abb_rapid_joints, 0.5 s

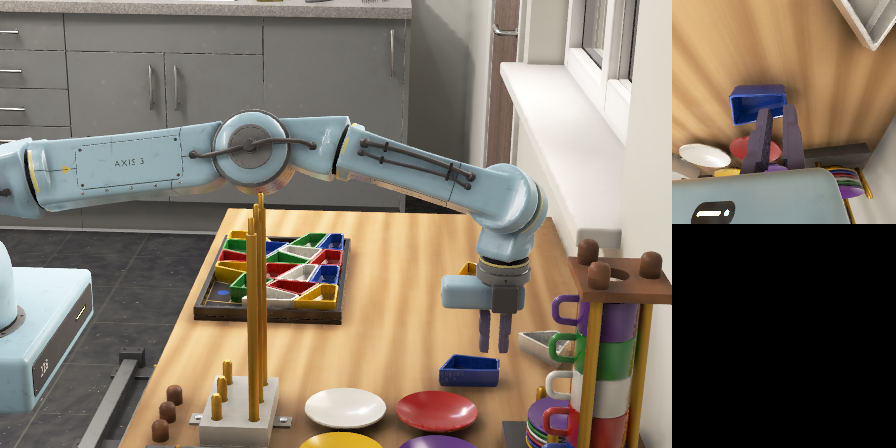R joints -5 76 -26 32 -1 90 54, 783 -18 54, 0 0 -100, 100 0 0, 13. Torso joints 513. Base. Camera 632 -1364 678, -5 94 -33, 100 5 1
MoveAbsJ [-4.9,75.5,-26.5,31.9,-0.6,90.4,54.3], vmax, fine, tool0;
g_MoveTo 13.0;
Set_torso [512.8];
Set_base [0.0,0.0,0.0];

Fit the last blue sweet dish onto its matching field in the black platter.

MoveAbsJ [-2.9,78.6,-27.5,25.1,-1.1,95.0,58.3], vmax, fine, tool0;
